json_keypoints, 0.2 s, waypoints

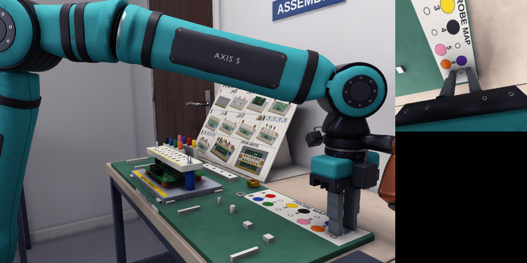R 631 -443 22, 0 0 -100, 100 -7 0, 26. Camera 178 -729 265, 51 84 -16, 85 -52 -3
{"arm": {"points": [631.4, -442.4, 142.0, 608.6, -441.0, 22.0, 654.3, -444.1, 22.0]}}

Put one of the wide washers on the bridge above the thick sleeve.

{"arm": {"points": [631.2, -442.5, 141.5, 621.3, -442.0, 21.5, 641.2, -443.3, 21.5]}}
